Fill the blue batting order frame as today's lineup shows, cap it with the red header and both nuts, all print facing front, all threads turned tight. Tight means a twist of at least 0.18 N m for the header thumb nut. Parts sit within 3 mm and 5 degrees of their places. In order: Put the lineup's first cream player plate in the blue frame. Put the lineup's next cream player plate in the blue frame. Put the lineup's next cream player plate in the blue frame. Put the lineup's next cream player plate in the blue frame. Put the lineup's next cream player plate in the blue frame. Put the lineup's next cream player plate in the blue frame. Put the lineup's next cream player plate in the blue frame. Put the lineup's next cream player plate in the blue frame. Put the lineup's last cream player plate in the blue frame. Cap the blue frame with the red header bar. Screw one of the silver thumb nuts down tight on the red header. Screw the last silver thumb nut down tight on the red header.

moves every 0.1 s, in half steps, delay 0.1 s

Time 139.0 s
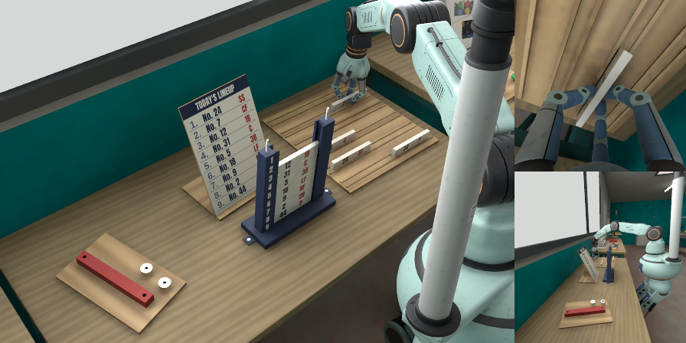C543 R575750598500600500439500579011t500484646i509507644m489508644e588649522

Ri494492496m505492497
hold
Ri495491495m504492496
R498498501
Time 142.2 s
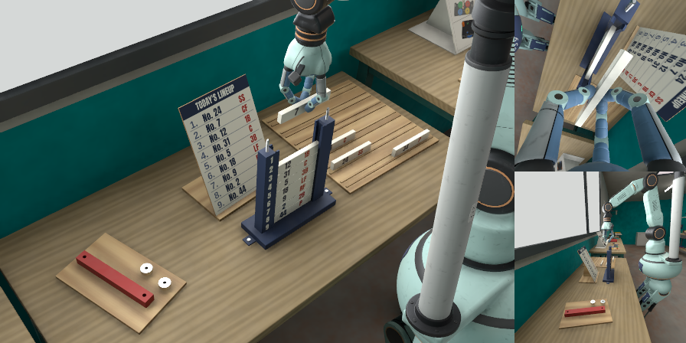C543 R527679493500600501436500577007t500484647i506507644m493507643e590575449

R490536478
R496532493
R499518498
hold
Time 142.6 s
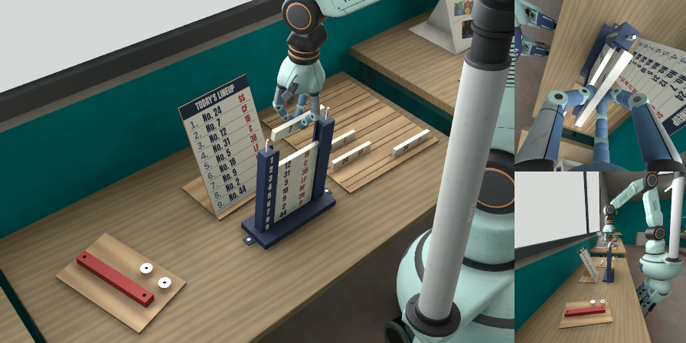C543 R525685487500600500436500577007t500484647i506507644m493507643e588576449

hold
hold
hold
R500508500
R501518498
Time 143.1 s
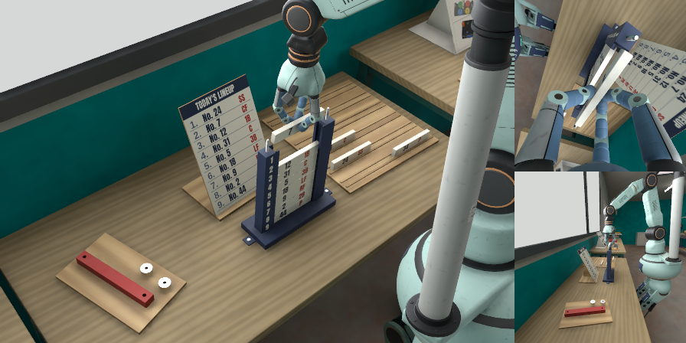C543 R525686487500600500436500577007t500484647i506507644m493507643e588576449

R501524498
R501528498
R500540500
R500550500i492492494m507493495
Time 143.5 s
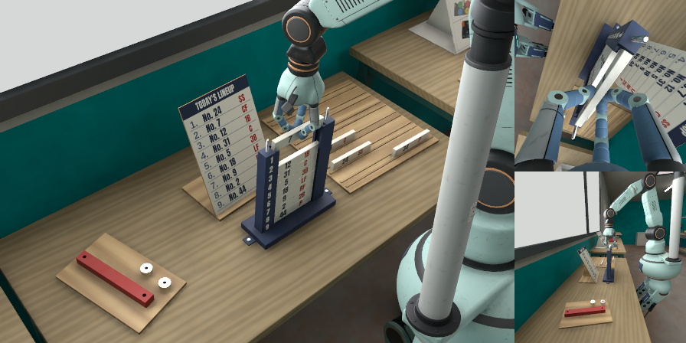C543 R525692486500600500436500577007t500484647i506507644m493507643e585577450

R500546500
R500536500
R500526500
R500518500
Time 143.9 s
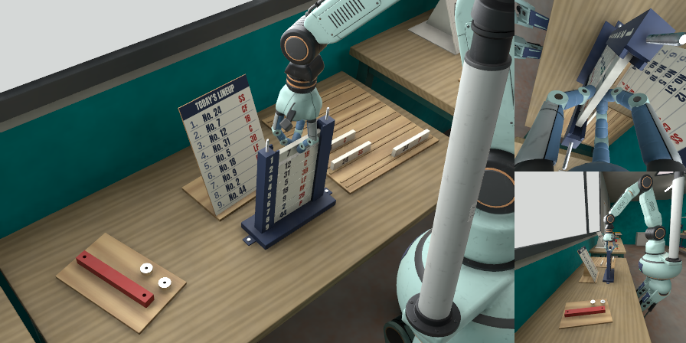C543 R525701487500600500436500577007t500484647i506507644m493507643e580579454

Rt500508496i497495497m502496498
Rt500499498i507501501m493501501
R500500500t500492500i514505503m487505503
Rt500491500i515505503m486505503
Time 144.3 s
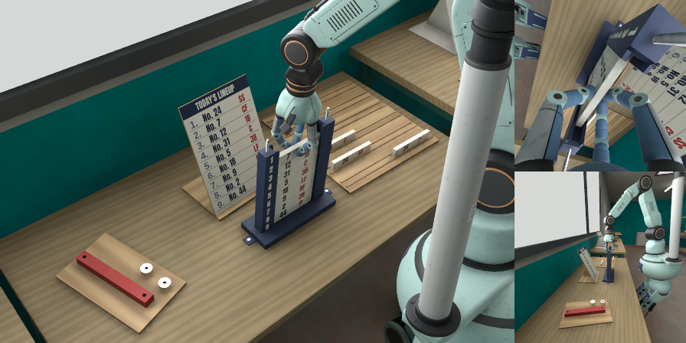C543 R525703487500600500436500577011t500483646i508508644m491508644e579580455

Rt500492501i514505503m488505503
Rt500497500i506502501m495502501
Ri501501500
Rt500501500
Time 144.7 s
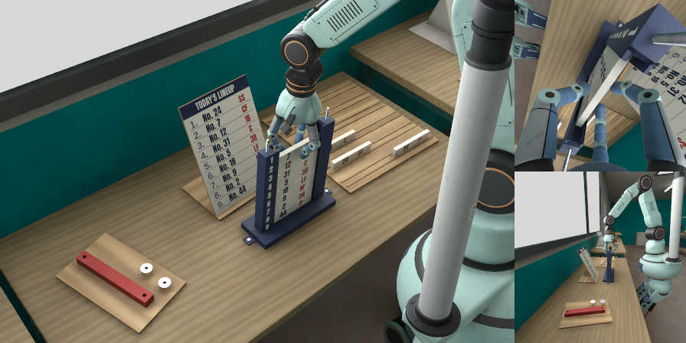C543 R525703487500600500436500577034t500475646i522513647m478512647e579580455

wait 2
R500486500
R501472498
R511460489
R522458475
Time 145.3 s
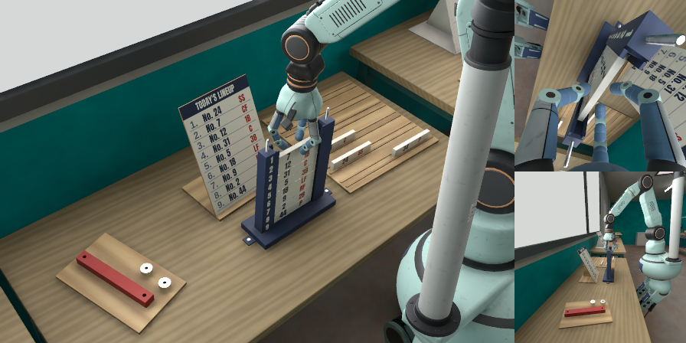C543 R525699486500600500436500577034t500475647i521513647m478512647e581579453

R541474454
R560494440
R573512455
R578524483
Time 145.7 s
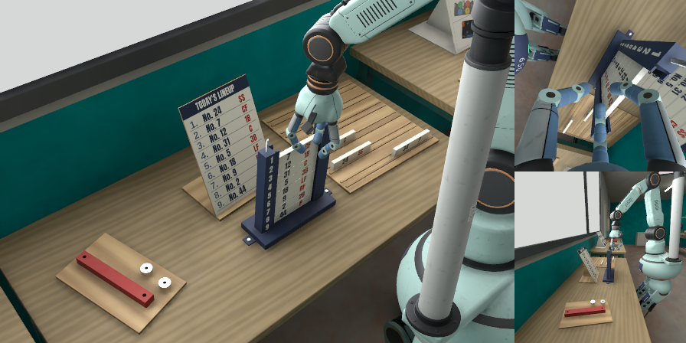C543 R536694476500600500436500576034t500475647i521513647m478512647e592574446

R578536520
R578544549
R577550562499502498500
R574550565
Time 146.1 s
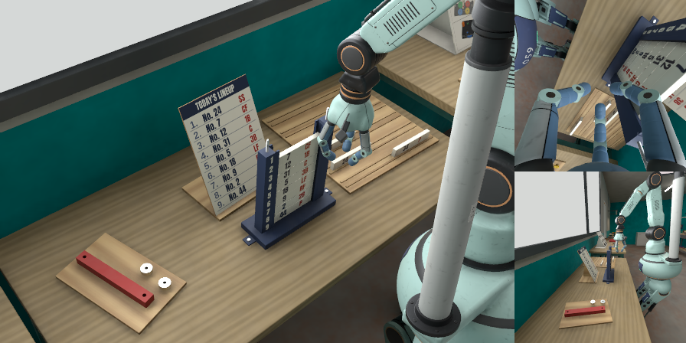C543 R553703482500600499436500577034t500475647i521513647m478512647e596574445

R566550573502502499500
R553550581
R543554588502502499500
R530554593
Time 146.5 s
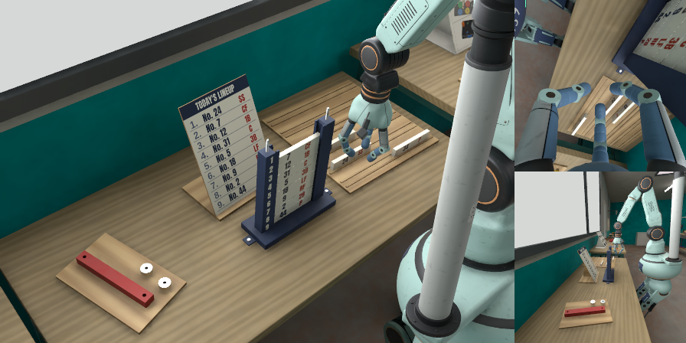C543 R566714498499600499437500578034t500475647i521513647m478512647e591577456

R517552599501502498500
R507550600
R501552601502502499500
R498554598
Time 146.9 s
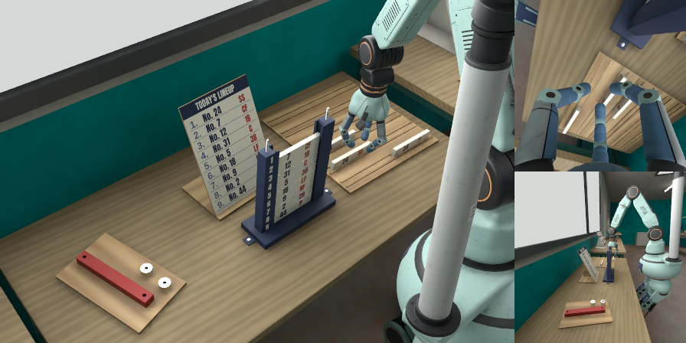C543 R569725519500600499438501578034t500475647i521513647m478512647e585586475

R498560583
R498564569504502499500
R498554544
R497536519
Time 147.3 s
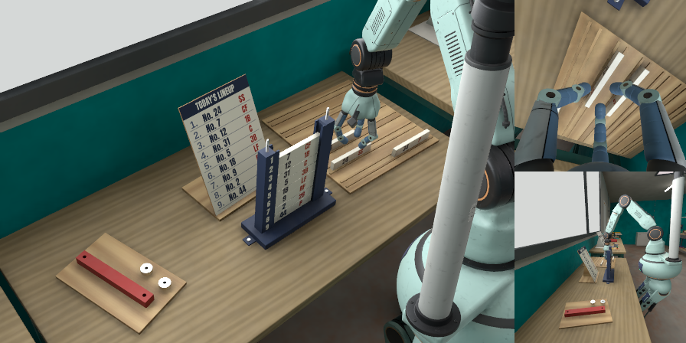C543 R569738536500600500439501579034t500475647i521513647m478512647e582599492

R499518504
hold
hold
hold
hold
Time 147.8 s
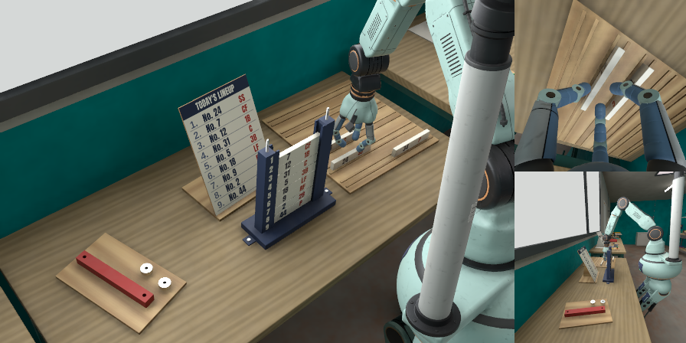C543 R569741537500600501439500579034t500475647i521513647m478512647e581603495

R500510500
R498520501498500501500
R499532502
R499538502
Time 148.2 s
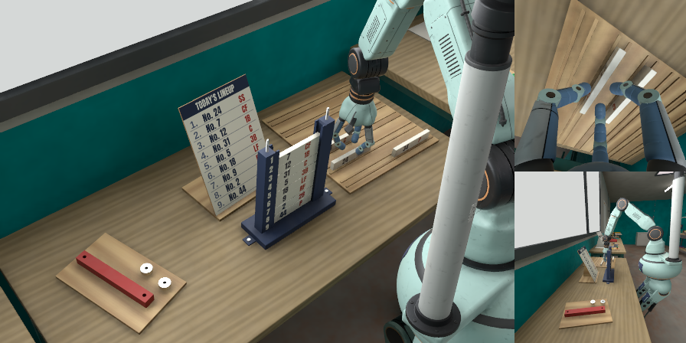C543 R569744537500600500439500579034t500475647i521513647m478512647e580604497

R500536500
R500524500
R500512500
hold
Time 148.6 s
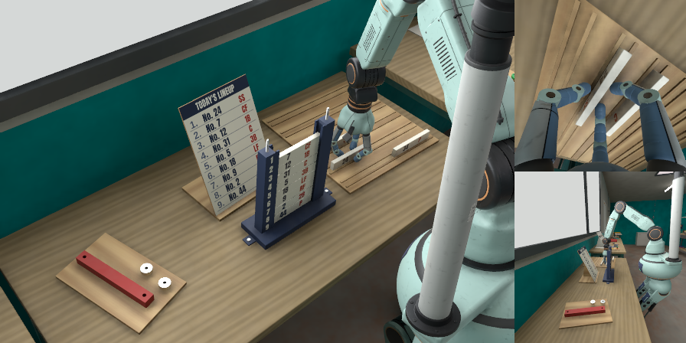C543 R569751537500600500439500579034t500475647i521513647m478512647e579610500

hold
Rt500506500i495497500m505497500
Rt500503500i499499500m502499500
Rt500506498i493496497m507496497
Rt500505500i496497500m504497500
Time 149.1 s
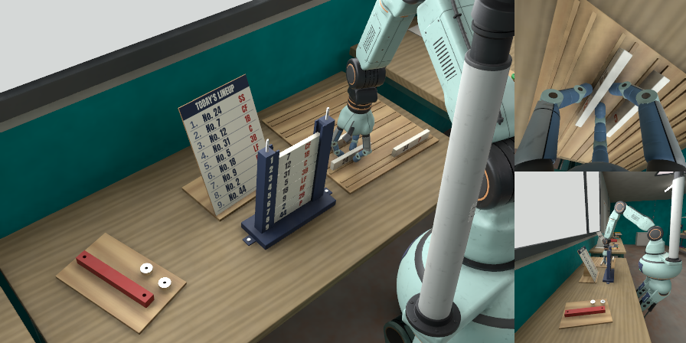C543 R569751537500600500439500579027t500479647i519511647m481511647e579610501

Rm504498500
hold
Rt500498500i497498500m503498500
Rt500504498i496497498m504497498
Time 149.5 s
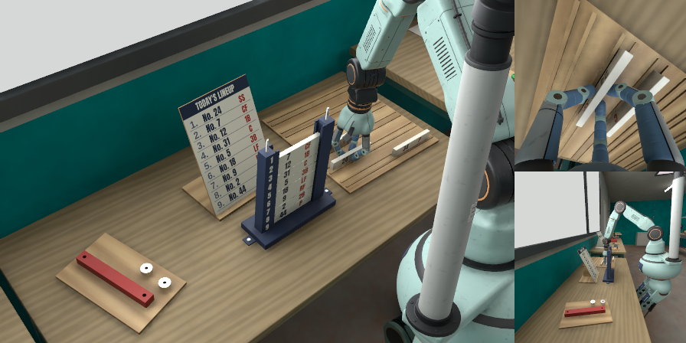C543 R569751537500600500439500579019t500483647i515509647m485509646e579610501

Rt500509496i490494495m510494495
Rt500514494i485492491m514491491
Ri487492492
Rt500513494i491492494m509492494
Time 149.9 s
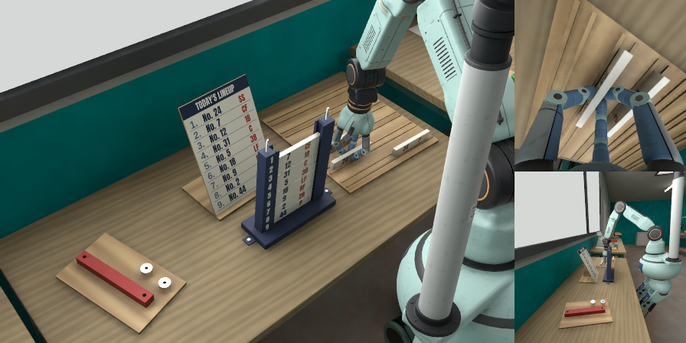C543 R569751537500600500439500579009t500484646i507507643m492507643e579610501

Rt500514493i496492496m506492496
Ri496492497m505492496
Rm505491496
R500498500
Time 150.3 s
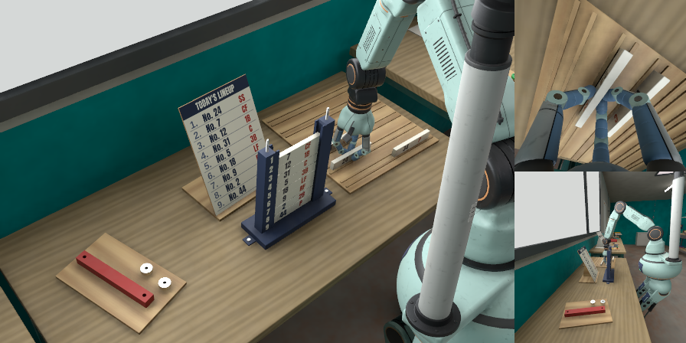C543 R569751537500600500439500579008t500484646i507507643m493507643e579610501

R500488500i497491496m504491496
R500472500
R498446499
R492422494500498500500
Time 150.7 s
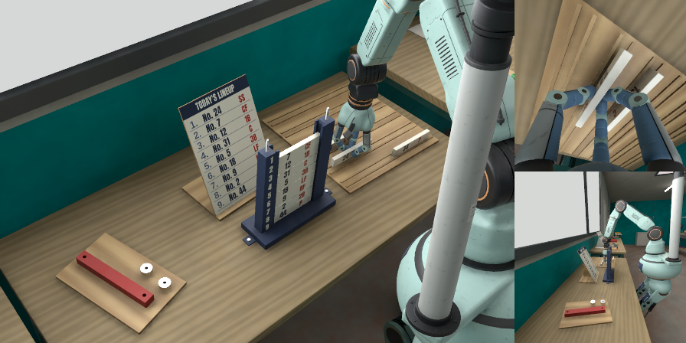C543 R569746537500600500439500579008t500484646i507507643m493507643e579608499

R484408488i498490497m503490496
R478402481
R467402472
R459408465
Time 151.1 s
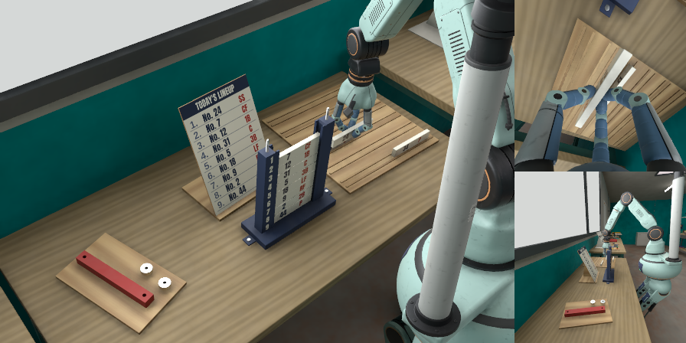C543 R565726534500600500438500579008t500484646i507506644m492507643e582595487

R452412461498498501500
R449416458t500515493i499490497m502490497
R449420456
R446418455
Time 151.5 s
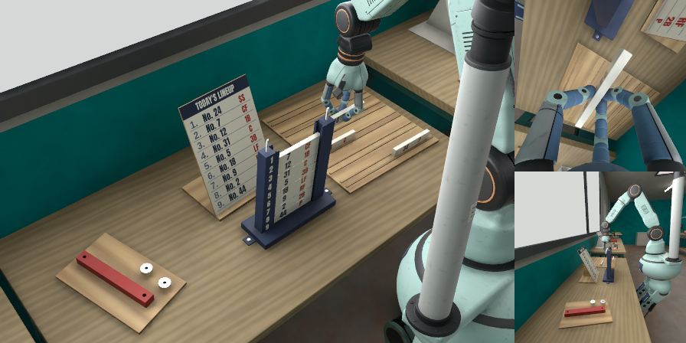C543 R554707525500600500438500578008t500484646i507506644m492506644e584585472

R446418453500498500500t500516492i500490497m501490497
R447420450
R446428446
R446434440
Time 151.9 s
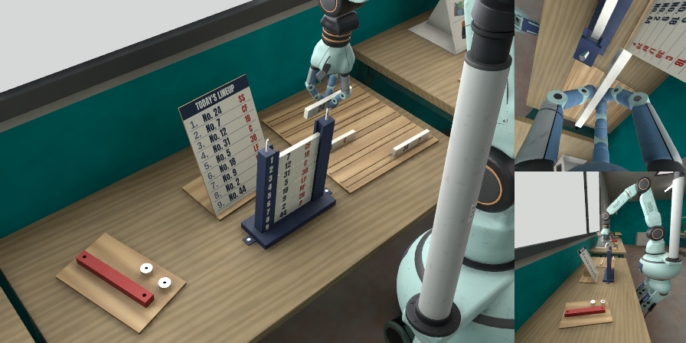C543 R543689514500600501437500578008t500484646i507506644m492506644e587578459

R446442430498498501500i501490498m500489497
R448452423
R452472424
R458494429
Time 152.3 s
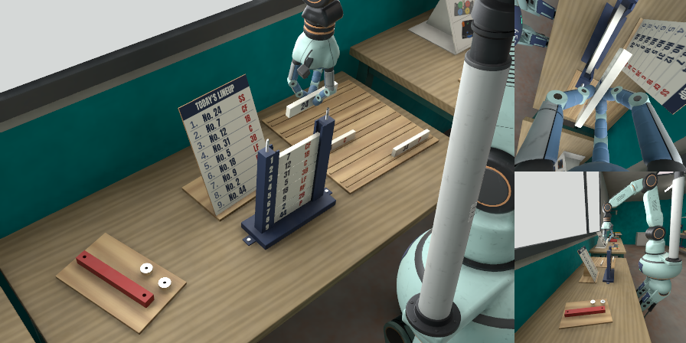C543 R531677498500600501436500577008t500483646i508506644m492506644e591575450

R469520446
R480538464
R490540480
R496532493
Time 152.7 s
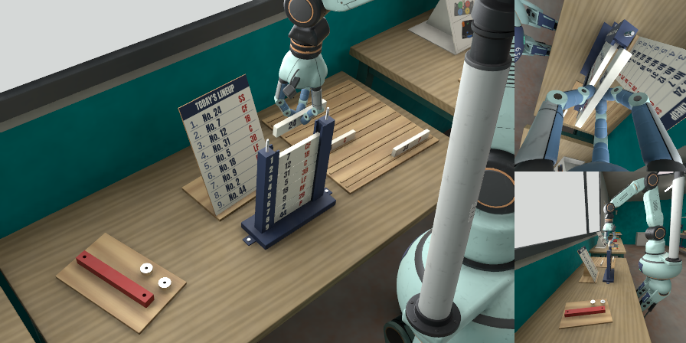C543 R525682487500600500436500577008t500483646i508506644m492506644e590575448

R499518498
hold
hold
hold
hold
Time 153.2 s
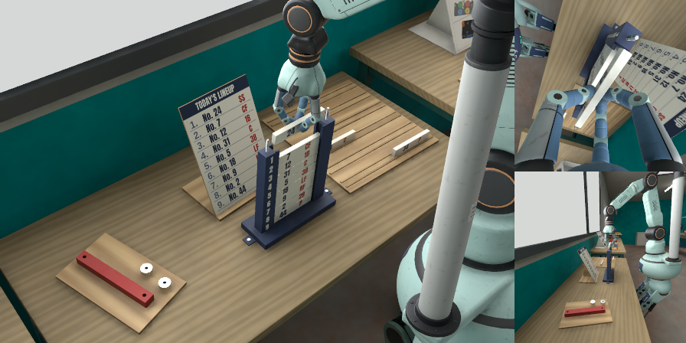C543 R525686487500600500436500577008t500483646i508506644m492506644e588576449

R500510500
R500520500
R500524500
R500526500
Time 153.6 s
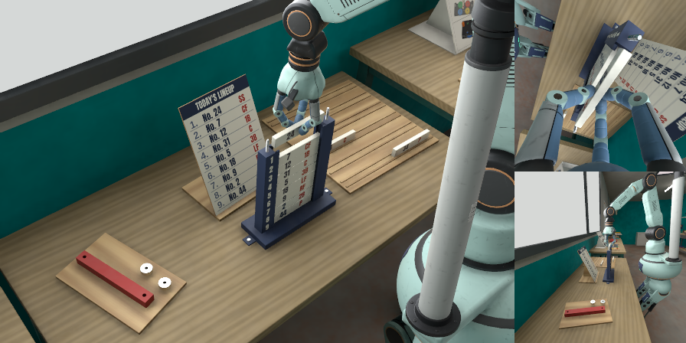C543 R525688487500600500436500577008t500483646i508506644m492506644e587576450

R500530500
R500530500
R500524500
R500518500t500513494i500493498m500493498
